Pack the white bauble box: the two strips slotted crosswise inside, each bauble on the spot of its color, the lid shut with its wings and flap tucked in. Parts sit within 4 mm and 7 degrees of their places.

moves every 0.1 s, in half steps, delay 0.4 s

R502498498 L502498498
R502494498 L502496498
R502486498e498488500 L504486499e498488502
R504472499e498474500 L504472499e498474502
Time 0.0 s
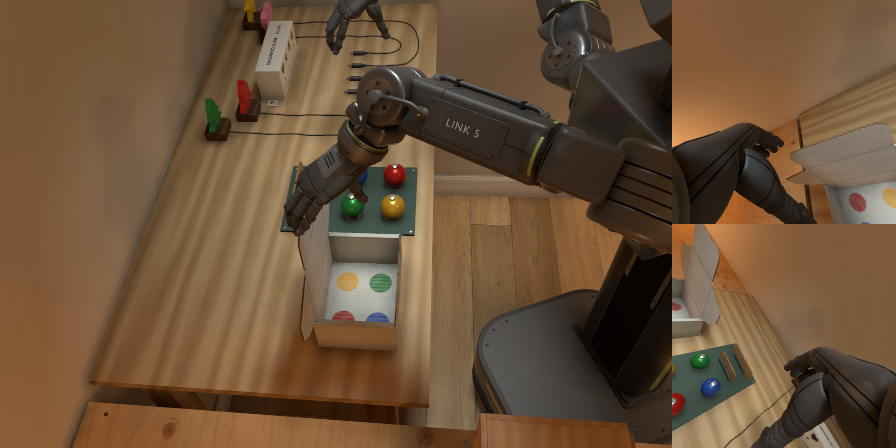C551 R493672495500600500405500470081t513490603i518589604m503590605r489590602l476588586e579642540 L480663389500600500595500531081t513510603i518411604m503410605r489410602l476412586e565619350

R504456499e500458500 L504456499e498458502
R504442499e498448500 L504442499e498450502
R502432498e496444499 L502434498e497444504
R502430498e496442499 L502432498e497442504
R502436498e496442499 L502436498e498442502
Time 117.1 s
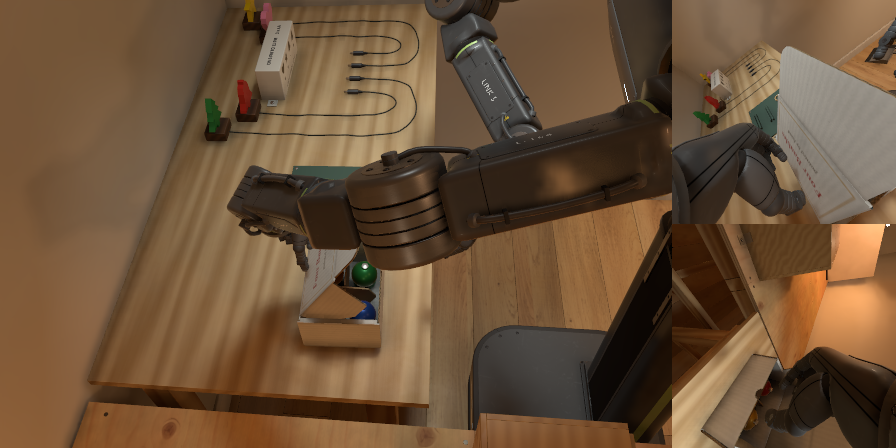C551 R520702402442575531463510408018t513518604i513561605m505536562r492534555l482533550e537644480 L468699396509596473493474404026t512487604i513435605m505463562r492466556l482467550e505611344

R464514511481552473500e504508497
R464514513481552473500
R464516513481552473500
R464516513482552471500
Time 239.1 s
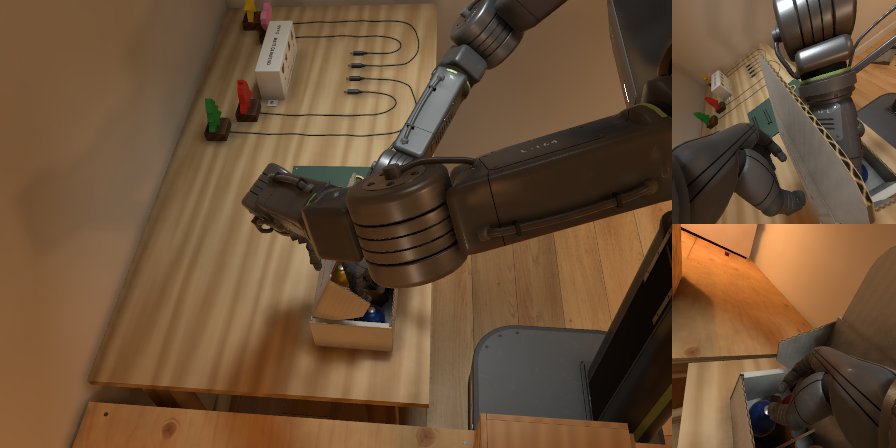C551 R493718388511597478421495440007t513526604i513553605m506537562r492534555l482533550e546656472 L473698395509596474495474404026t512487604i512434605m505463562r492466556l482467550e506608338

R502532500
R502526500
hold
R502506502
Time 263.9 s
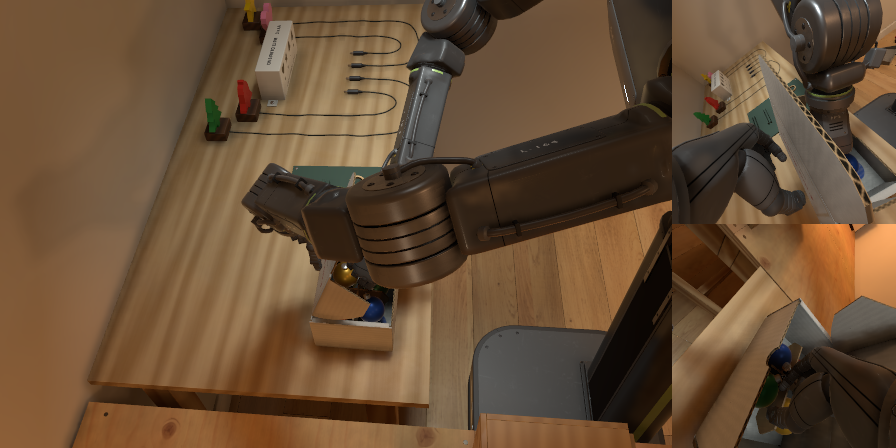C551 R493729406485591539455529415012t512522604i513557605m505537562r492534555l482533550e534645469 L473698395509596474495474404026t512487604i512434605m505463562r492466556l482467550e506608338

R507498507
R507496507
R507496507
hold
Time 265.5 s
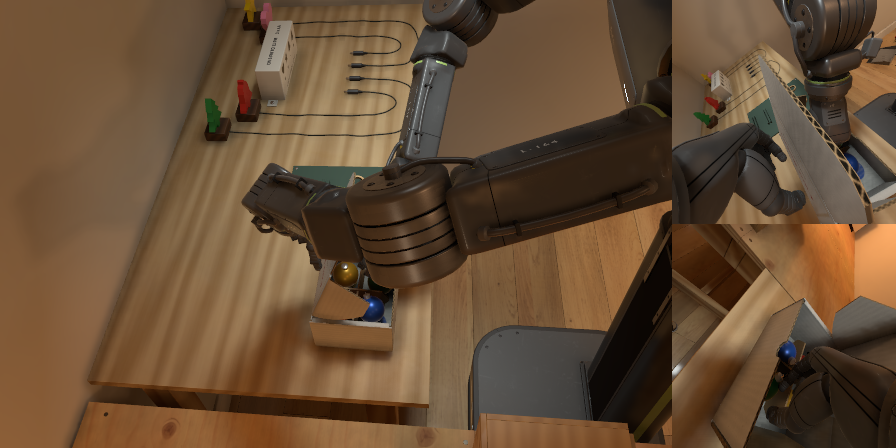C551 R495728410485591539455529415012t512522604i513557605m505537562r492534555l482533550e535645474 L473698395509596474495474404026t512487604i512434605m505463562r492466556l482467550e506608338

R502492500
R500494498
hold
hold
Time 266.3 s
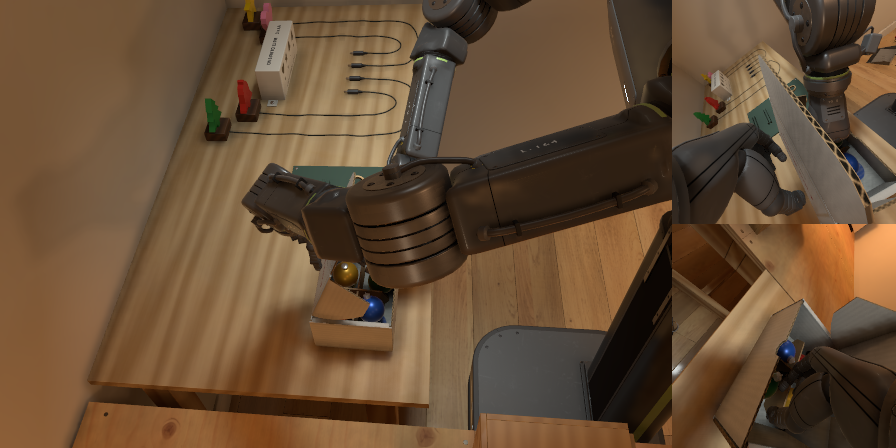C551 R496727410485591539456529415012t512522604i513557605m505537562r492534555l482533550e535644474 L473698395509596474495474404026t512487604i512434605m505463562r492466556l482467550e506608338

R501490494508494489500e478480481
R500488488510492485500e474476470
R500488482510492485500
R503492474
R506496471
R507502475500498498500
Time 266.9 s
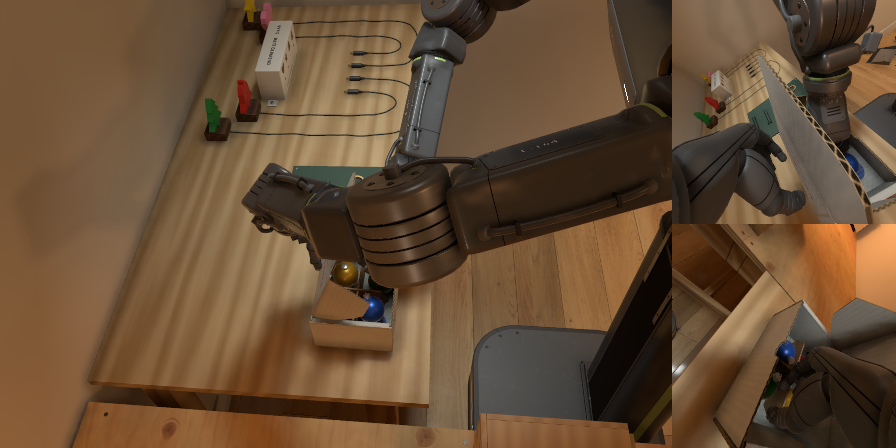C551 R496726410487591540458532415012t512522604i513557605m505537562r492534555l482533550e533642473 L473698395509596473495474404026t512487604i512434605m505463562r492466556l482467550e506608338

R507506481
R504512488
R503514494
R502512498
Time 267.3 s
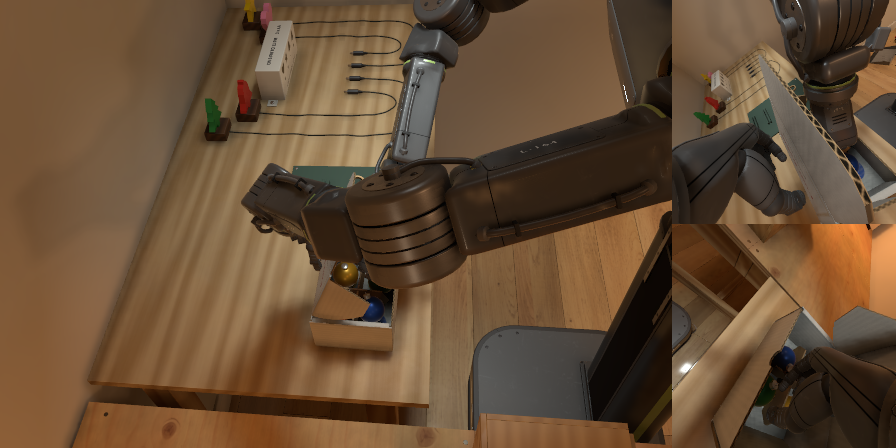C551 R496725406491590543462537415012t512522604i513557605m505537562r492534555l482533550e531641468 L473698395509596474495474404026t512487604i512434605m505463562r492466556l482467550e506608338

R502508500
R504506503
R503502504
R503500506
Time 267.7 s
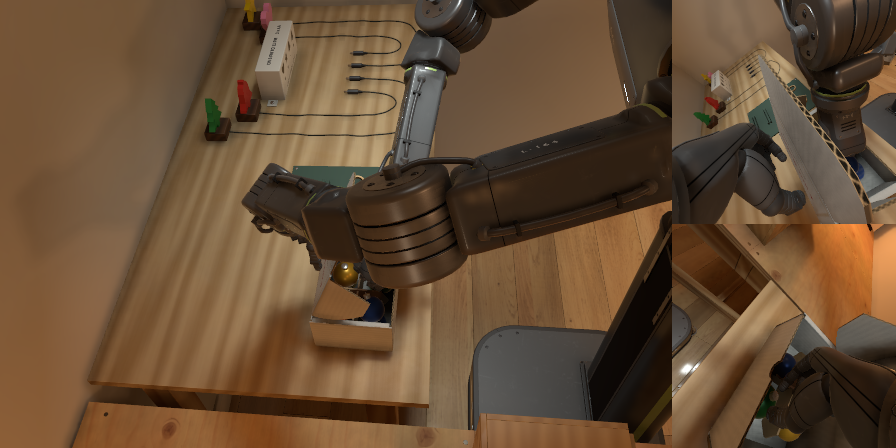C551 R496727404491590543463537415012t512522604i513557605m505537562r492534555l482533550e532642465 L473698395509596474495474404026t512487604i512434605m505463562r492466556l482467550e506608338

R503498508
R503498508
R503496508
R503496506
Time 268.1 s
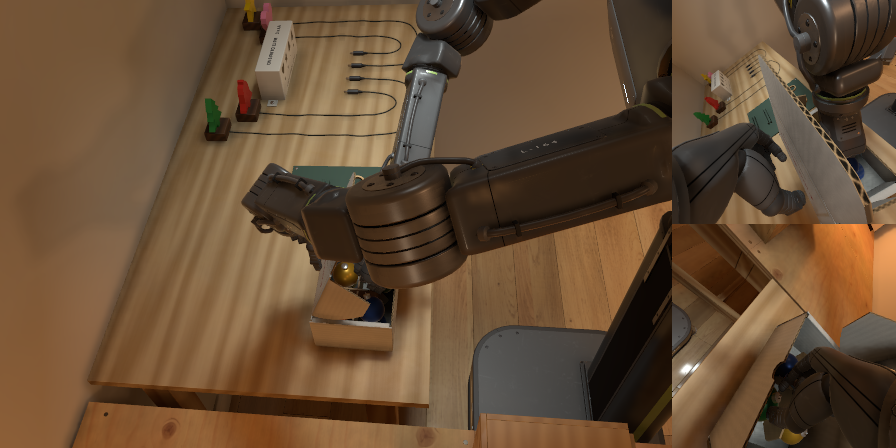C551 R496728404491590543463537415012t512522604i513557605m505537562r492534555l482533550e532643466 L473698395509596474495474404026t512487604i512434605m505463562r492466556l482467550e506608338

R503496506
R503496506
R503496508
R503496508
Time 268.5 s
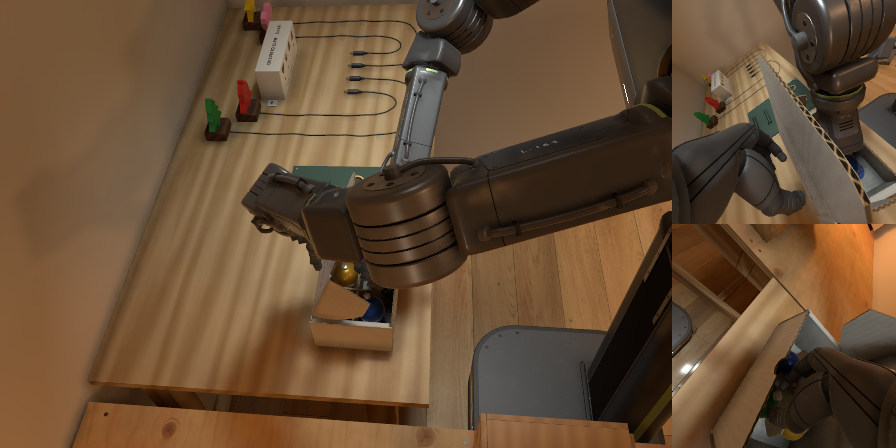C551 R496728405491590543463537415012t512522604i513557605m505537562r492534555l482533550e532643467 L473698395509596474495474404026t512487604i512434605m505463562r492466556l482467550e506608338

R503496508
R503498508
R503498508
R503498508
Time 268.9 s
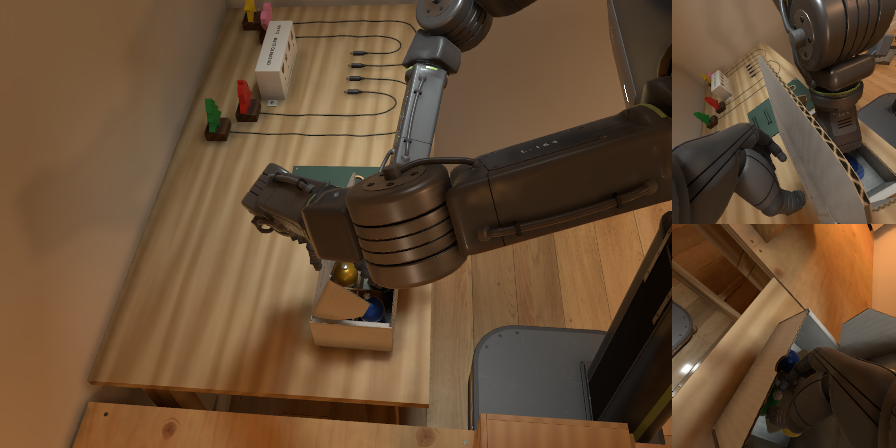C551 R497727406491590543463537415012t512522604i513557605m505537562r492534555l482533550e532642468 L473698395509596474495474404026t512487604i512434605m505463562r492466556l482467550e506608338

R503496506
R503496506
R503496508
R503498508
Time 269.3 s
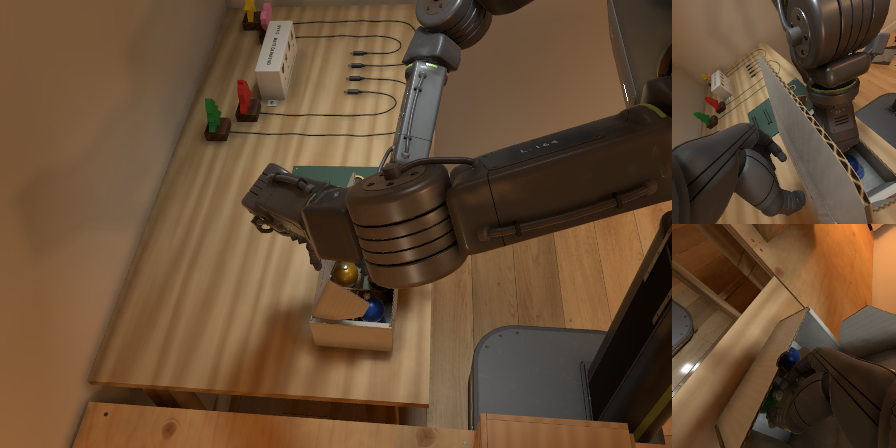C551 R497727407491590543463537415012t512522604i513557605m505537562r492534555l482533550e532642469 L473698395509596474495474404026t512487604i512434605m505463562r492466556l482467550e506608338

R503498508
R503496506
hold
R502494500
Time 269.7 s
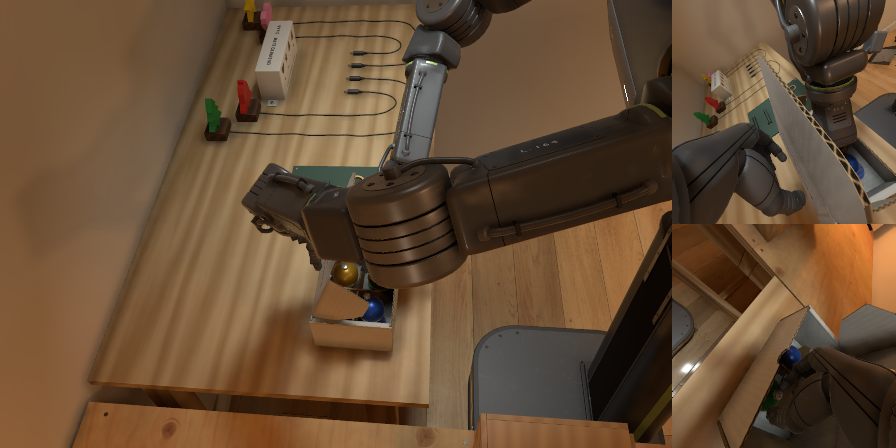C551 R497727408491590543463537415012t512522604i513557605m505537562r492534555l482533550e532642470 L473698395509596474495474404026t512487604i512434605m505463562r492466556l482467550e506608338

hold
R503496496
hold
R502498498
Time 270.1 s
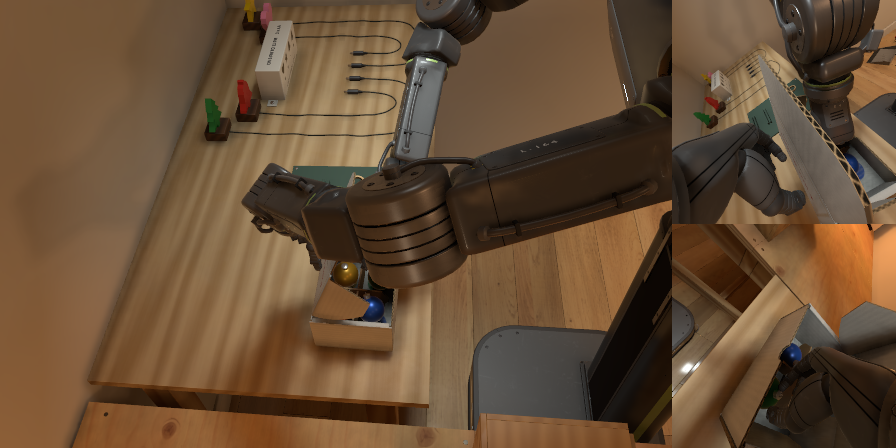C551 R497727409491590543463537415012t512522604i513557605m505537562r492534555l482533550e532642471 L473698395509596474495474404026t512487604i512434605m505463562r492466556l482467550e506608338

hold
hold
R499492496
R495488491498496502500
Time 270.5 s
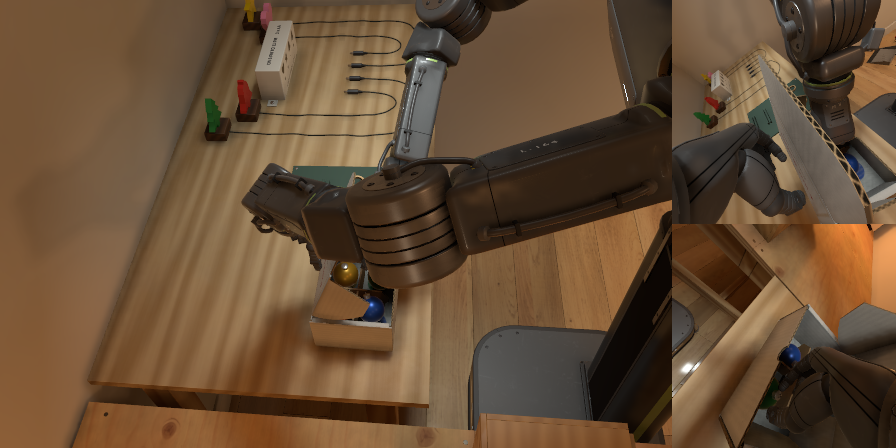C551 R497726409491590543463537415012t512522604i513557605m505537562r492534555l482533550e532642471 L473698395509596474495474404026t512487604i512434605m505463562r492466556l482467550e506608338

R490488485491490505500
R486494482485480508500
R483498479477474509500
R481502479474470511500
R483504479477474509500
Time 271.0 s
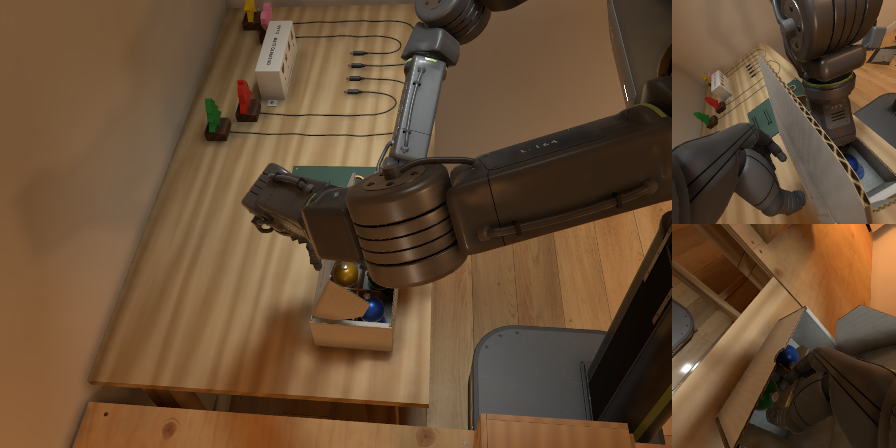C551 R496725408490590542464536414012t512522604i513557605m505537562r492534555l482533550e532641471 L473698395509596474495474404026t512487604i512434605m505463562r492466556l482467550e506608338

R486506482481478507500
R490510487
R493510491
R497510496
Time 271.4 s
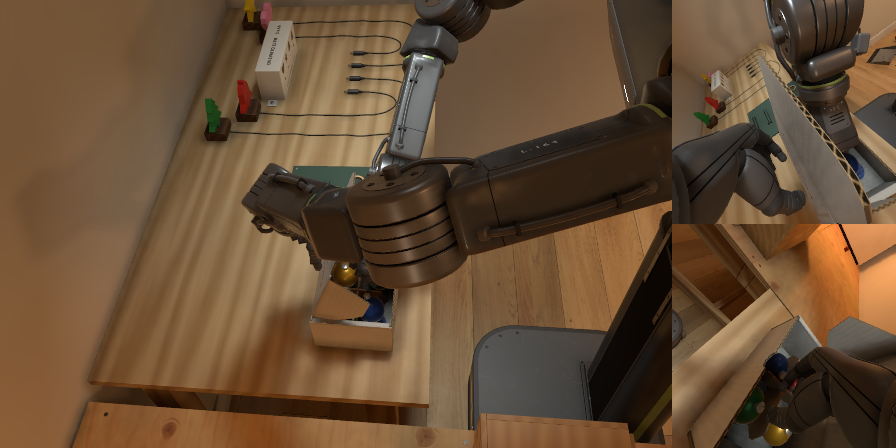C551 R492725403479594526477522405012t512522604i513557605m505537562r492534555l482533550e532641472 L473698395509596474495474404026t512487604i512434605m505463562r492466556l482467550e506608338

R500508498
R502506498
R502504500e495496491
R502502498
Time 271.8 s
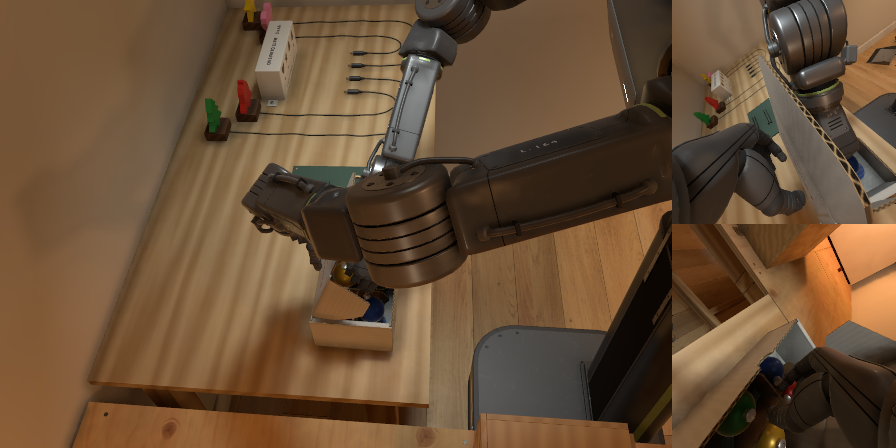C551 R490727402477595522481518403012t512522604i513557605m505537562r492534555l482533550e532641471 L473698395509596474495474404026t512487604i512434605m505463562r492466556l482467550e506608338

R502500498
R504500497
R507498495
R507496495
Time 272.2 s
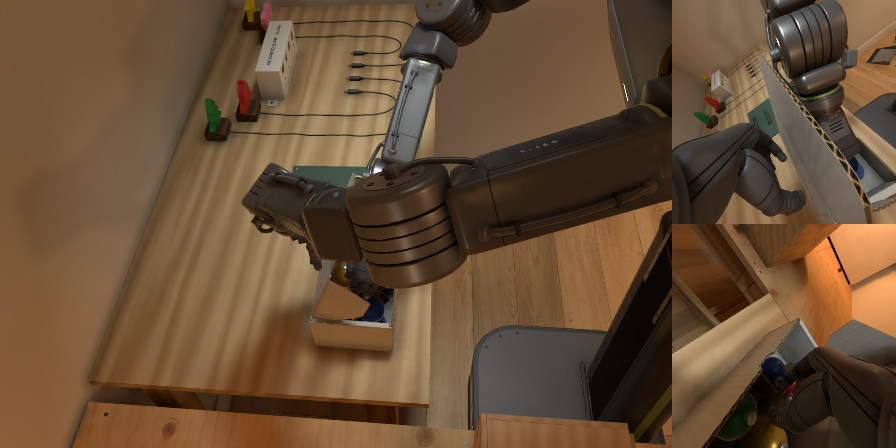C551 R490728401476595522481518403012t512522604i513557605m505537562r492534555l482533550e532641470 L473698395509596474495474404026t512487604i512434605m505463562r492466556l482467550e506608338

R507496493
R507496495
R507496495
R507496495
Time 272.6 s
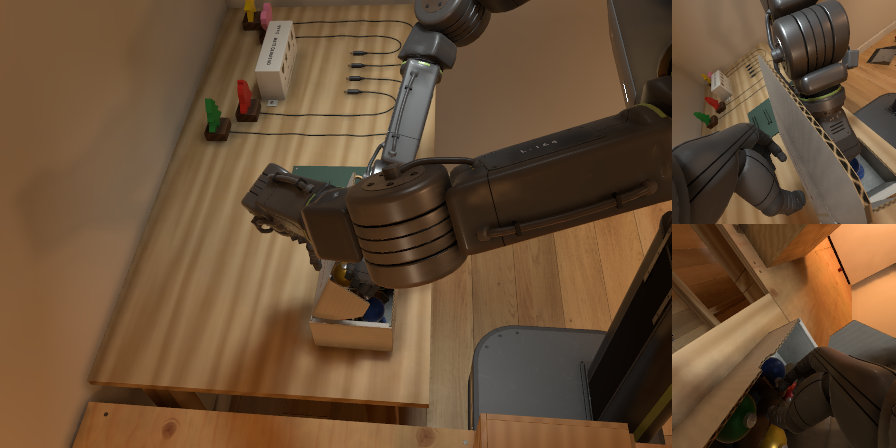C551 R491728400477595522481518403012t512522604i513556605m505537562r492534555l482533550e532641469 L473698395509596474495474404026t512487604i512434605m505463562r492466556l482467550e506608338

R507498495
R507496493
hold
R505496493i500501500
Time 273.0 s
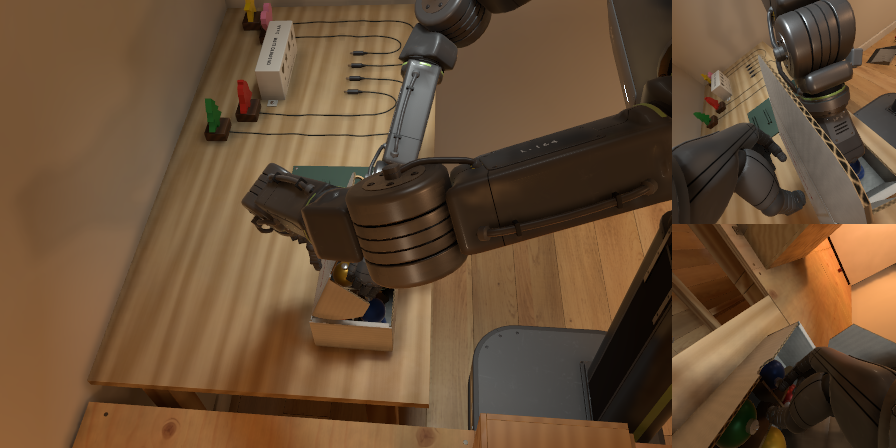C551 R491728399477595522481518403012t512522604i513556605m505537562r492534555l482533550e532641469 L473698395509596474495474404026t512487604i512434605m505463562r492466556l482467550e506608338

R505496493
R505498493
R505498495
R505498495
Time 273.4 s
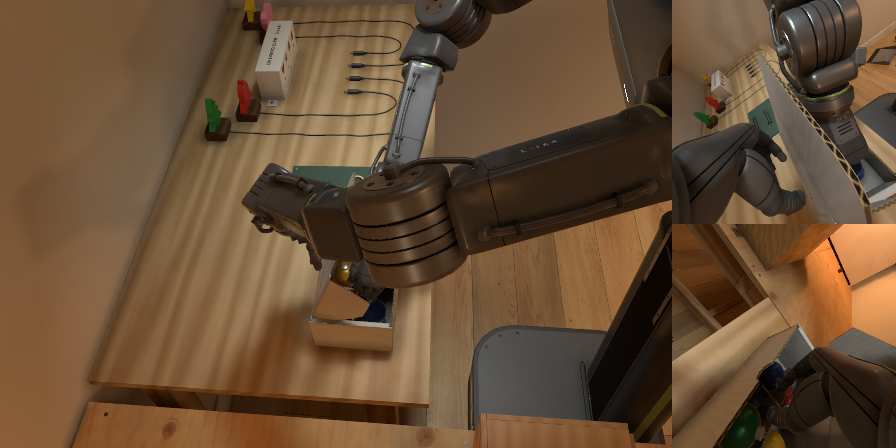C551 R492727399477595522481518403012t512522604i513556605m505537562r492534555l482533550e532642469 L473698395509596474495474404026t512487604i512434605m505463562r492466556l482467550e506608338

R505496495
R505496495
R505498495
R505498495
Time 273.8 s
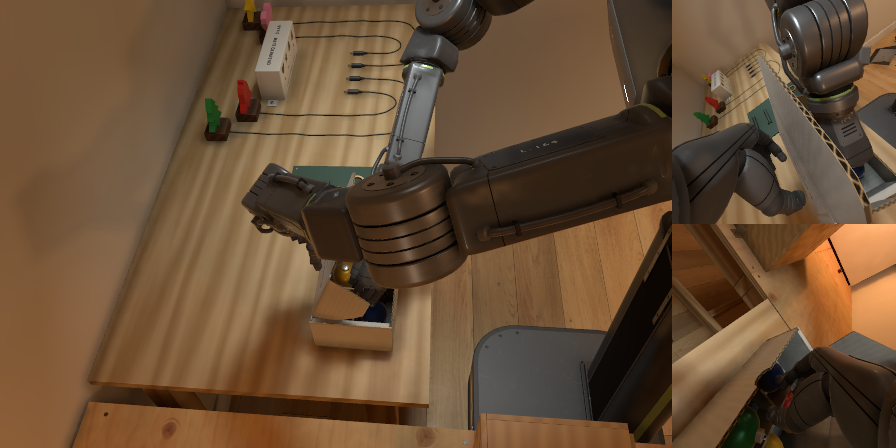C551 R492727397477595522481518403012t512522604i513557605m505537562r492534555l482533550e532642468 L473698395509596474495474404026t512487604i512434605m505463562r492466556l482467550e506608338

R505498495
R503498492
R503498492
R503498492
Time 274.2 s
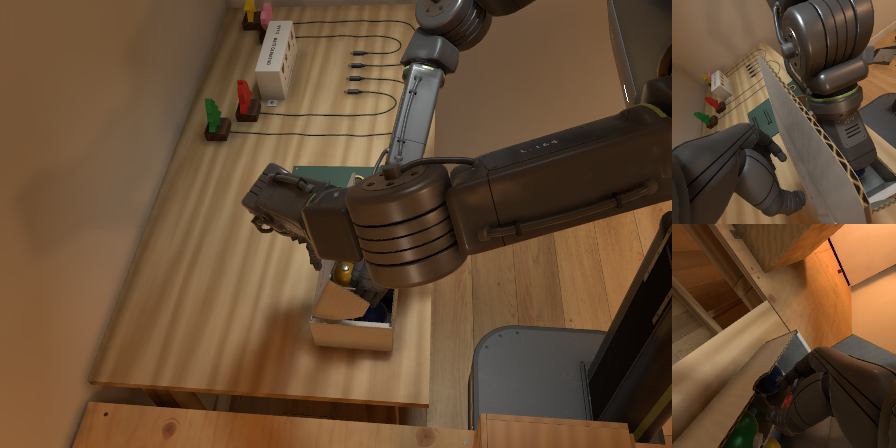C551 R493727396477595522481518403012t512522604i513557605m505537562r492534555l482533550e532642467 L473698395509596474495474404026t512487604i512434605m505463562r492466556l482467550e506608338

R505498495
R505498495
R505496495
R503494496
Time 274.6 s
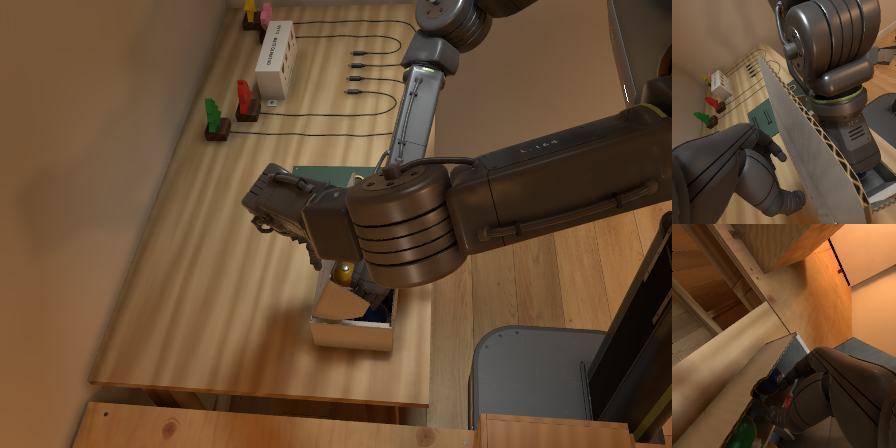C551 R493727395477595522481518403012t512522604i513557605m505537562r492534555l482533550e532642466 L473698395509596474495474404026t512487604i512434605m505463562r492466556l482467550e506608338

R502492498
R500492500
R502492502
R501490508
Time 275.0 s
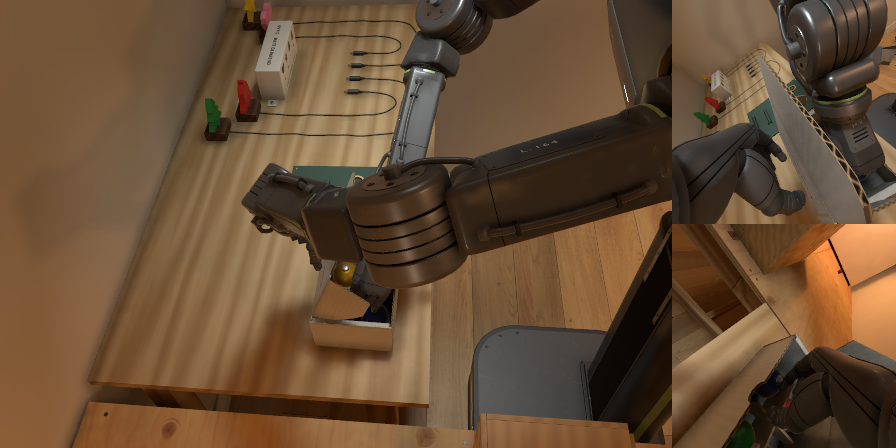C551 R493727394477595522481518403012t512522604i513557605m505537562r492534555l482533550e532642466 L473698395509596474495474404026t512487604i512434605m505463562r492466556l482467550e506608338

R502490514
R502490518
R501492520
R502494516
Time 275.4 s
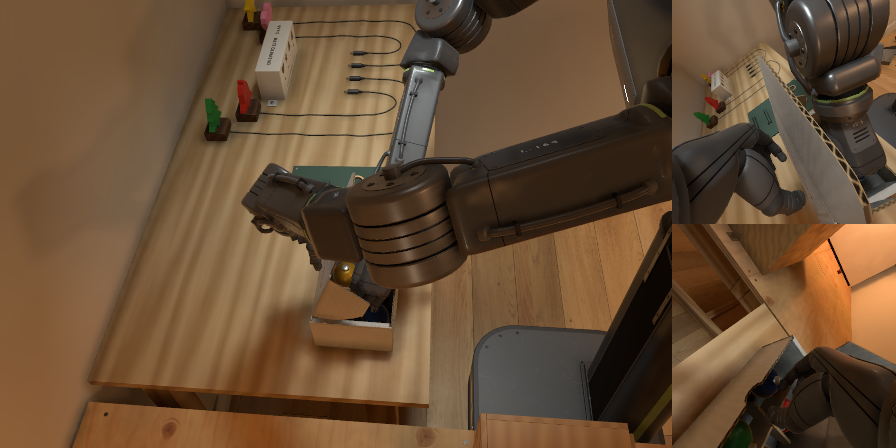C551 R493726394477595522481518403012t512522604i513557605m505537562r492534555l482533550e531642466 L473698395509596474495474404026t512487604i512434605m505463562r492466556l482467550e506608338

hold
hold
hold
hold
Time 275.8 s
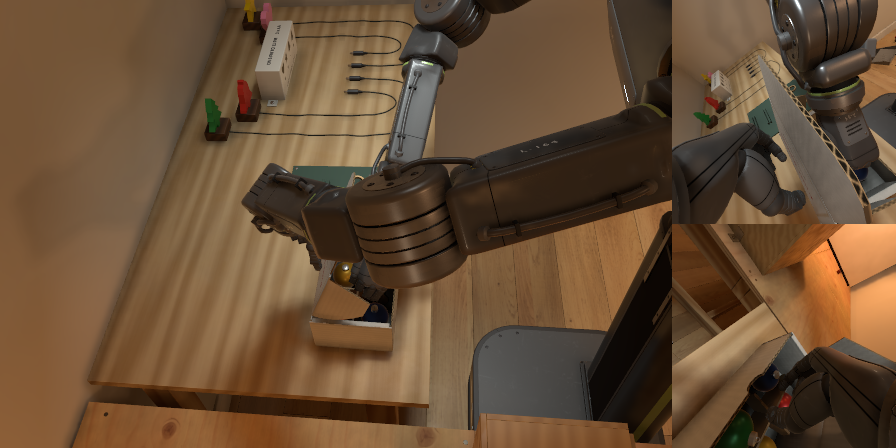C551 R492724397476595522481518403012t512522604i513557605m505537562r492534555l482533550e531641469 L473698395509596474495474404026t512487604i512434605m505463562r492466556l482467550e506608338

R499500504503500506500
R493500507507500511500
R486500514513500520500
R479500517517498526500
R478502517516498528500
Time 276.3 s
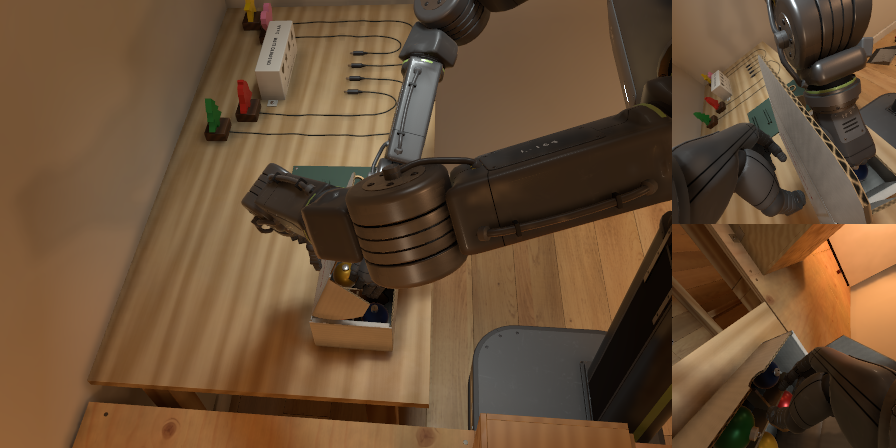C551 R492724398476594522481518403012t512522604i513557605m505537562r492534555l482533550e531641470 L473698395509596474495474404026t512487604i512434605m505463562r492466556l482467550e506608338

R478504517515500526500
R482508514511500520500
R484510512
R485512510
